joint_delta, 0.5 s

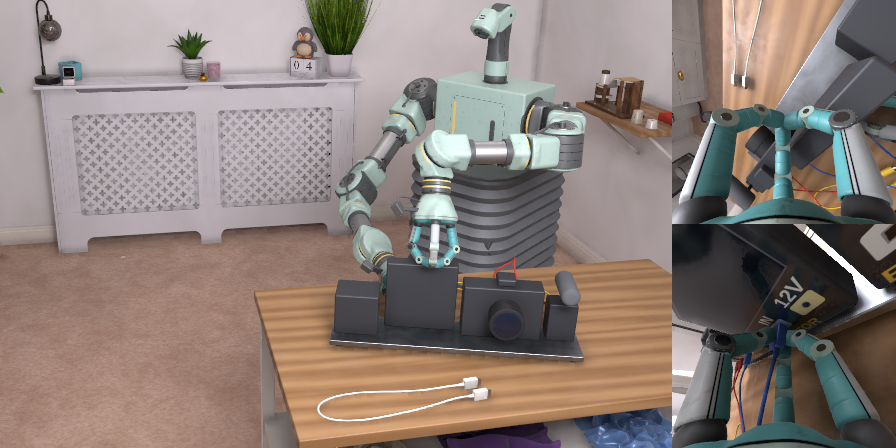R joints 55 4 -73 60 -60 15 -75, 629 206 43, 41 89 -19, -10 -16 -98, 3, tips 0 -19 144, 5 2 147, -4 2 147. L joints 98 30 -95 71 -140 103 -74, 684 270 173, 34 25 -91, 13 -97 -22, 0, tips 0 7 132, 8 -3 133, -5 -5 133. Torso joints 249. Base. Camera 1961 1098 854, -71 -60 -36, -66 76 2

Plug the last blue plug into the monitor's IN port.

R441475639502239594596513t500511494i484491488m515491488 L501500500498501501498500t500502500i501500498m499500498
